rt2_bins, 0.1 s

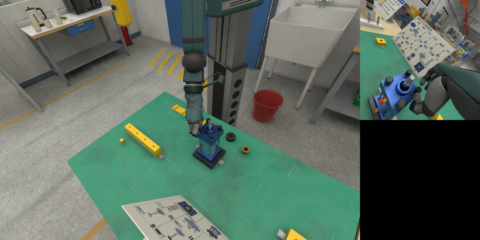R 388 473 170, -8 7 -99, 70 71 0, 13, tips 17 27 107, 17 67 108, 6 44 74. Base. Camera 581 817 645, -24 -65 -72, -89 45 -11

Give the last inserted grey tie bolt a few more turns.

0 128 128 128 124 123 137 221 128 128 128 128 128 128 128 128 128 128 128 128
